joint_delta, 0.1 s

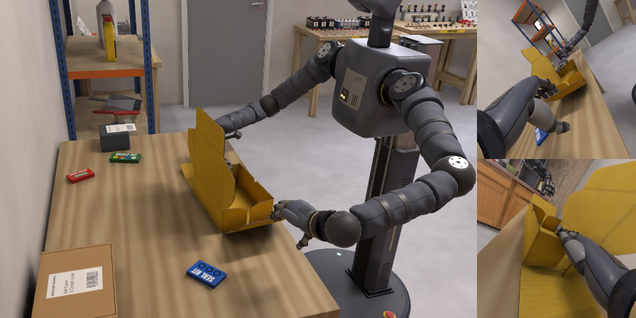R joints 34 32 -43 76 109 -55 -70, 542 -79 20, 2 50 -86, 27 83 49, 29, tips 57 103 74, 26 141 100, 5 154 102, -18 145 97, -39 123 86. L joints 46 69 -52 68 143 -82 -96, 493 391 137, 8 -46 -89, -15 87 -47, 72, tips 15 -3 125, 21 -90 126, 4 -90 125, -12 -88 121, -28 -90 109. Torso joints 680. Base. Camera 928 1199 778, -30 -84 -45, -95 32 4

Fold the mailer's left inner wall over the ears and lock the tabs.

R504493493478500489506499t495501501i501502497m500500500r500499500l497499499 L498491501495500503497493t500498500i500503500m500505500r500504500l500504500
